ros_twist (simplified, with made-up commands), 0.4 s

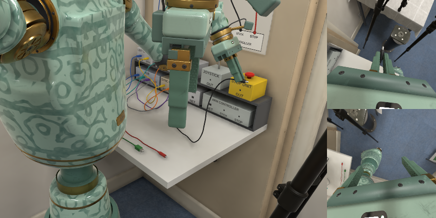R 349 -298 451, 0 0 -100, 0 -100 0, 110. L 451 235 316, 50 -19 -85, -36 -93 0, 10. Base. Camera 393 -671 611, -17 89 -43, 98 21 4

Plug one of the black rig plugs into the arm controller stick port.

right_twist: {linear: {x: 0.000, y: 0.000, z: 0.000}, angular: {x: 0.00, y: 0.00, z: 0.00}}
right_gripper: {position: 0.110}
left_twist: {linear: {x: -0.029, y: 0.105, z: -0.094}, angular: {x: 0.07, y: 0.09, z: 0.70}}
left_gripper: {position: 0.000}
cmd_vel: {linear: {x: 0.000, y: 0.000}, angular: {z: 0.000}}
